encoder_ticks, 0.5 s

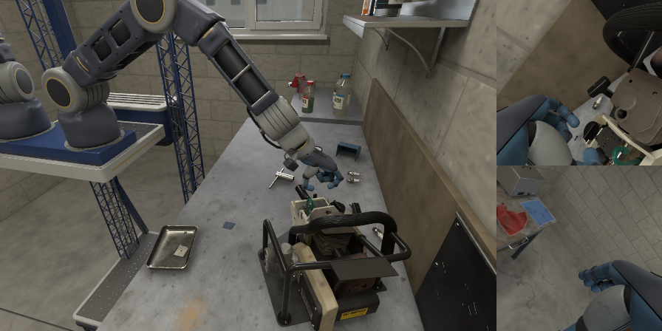R joints -28 -6 15 105 -28 55 54, 538 106 555, 0 0 -100, 100 0 0, 81, tips 13 -10 103, 18 89 104, 3 90 105, -11 90 102. L joints 86 54 2 84 109 -17 -91, 228 798 183, -1 3 -100, 33 -94 -3, 20, tips 14 -17 90, 14 -62 91, 5 -37 62, -8 -34 55. Torso joints 758. Camera 772 761 566, -83 -22 -51, -25 97 -2
1733,1984,2224,3242,1727,2679,2667,81,13,-10,103,18,89,104,3,90,105,-11,90,102,3029,2662,2074,3002,3286,1853,1009,20,14,-17,90,14,-62,91,5,-37,62,-8,-34,55,758

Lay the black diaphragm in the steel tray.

1733,1984,2224,3242,1727,2679,2667,81,13,-10,103,18,89,104,3,90,105,-11,90,102,2990,2697,2018,2996,3244,1883,1094,20,14,-17,90,14,-62,91,5,-36,62,-8,-34,55,758
